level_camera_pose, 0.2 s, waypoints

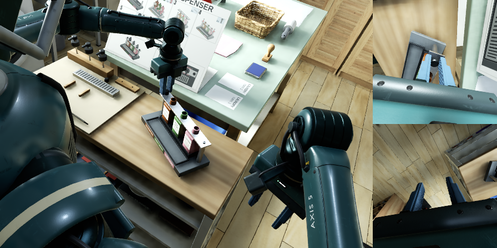R 225 460 279, 0 100 0, -66 0 75, 46. L 32 606 788, 1 100 0, 77 -1 63, 17. Base. Camera 1536, 11 69 72, 99 -16 0
R556615320500600500434500575046 L508651447501600500577499563017 B500500500

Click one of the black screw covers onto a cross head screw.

R556615320499600500434500575046 L509654447501600500577499563000
